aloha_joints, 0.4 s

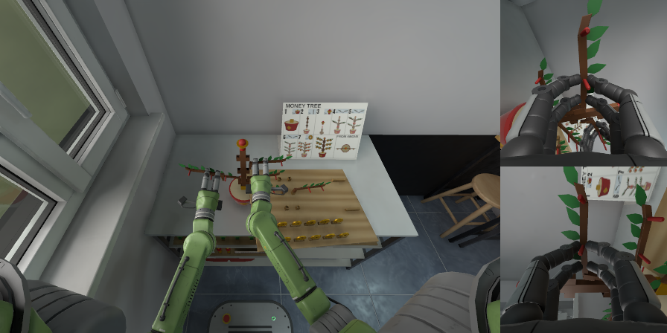R joints -31 -13 16 91 94 40 59, 601 -42 265, 100 -3 -8, -8 -11 -99, 4, tips 18 -10 146, 18 10 146, -18 11 146, -18 -8 146. L joints -14 -27 11 106 88 15 67, 546 139 271, 100 -2 0, 0 -29 96, 4, tips 18 10 145, 18 -10 146, -18 -10 146, -18 10 145. Torso joints 801. Base. Head 0 52. Camera 107 0 881, 61 0 -79, 0 -100 0
[-0.248, -0.465, 0.200, 1.843, 1.541, 0.267, 1.175, 0.03, 0.018, 0.010, 0.145, 0.018, -0.010, 0.146, -0.018, -0.010, 0.146, -0.018, 0.010, 0.145, -0.547, -0.222, 0.278, 1.592, 1.640, 0.698, 1.027, 0.03, 0.018, -0.010, 0.146, 0.018, 0.010, 0.146, -0.018, 0.011, 0.146, -0.018, -0.008, 0.146, 0.801, 0.000, 0.000, 0.000, 0.000, 0.909]

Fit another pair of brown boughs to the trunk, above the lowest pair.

[-0.248, -0.465, 0.200, 1.843, 1.541, 0.267, 1.175, 0.00, 0.019, -0.017, 0.128, 0.018, 0.031, 0.115, -0.018, 0.031, 0.116, -0.017, -0.028, 0.120, -0.544, -0.223, 0.278, 1.592, 1.642, 0.694, 1.023, 0.00, 0.018, 0.020, 0.127, 0.018, -0.031, 0.116, -0.018, -0.030, 0.116, -0.018, 0.032, 0.116, 0.801, 0.000, 0.000, 0.000, -0.001, 0.909]
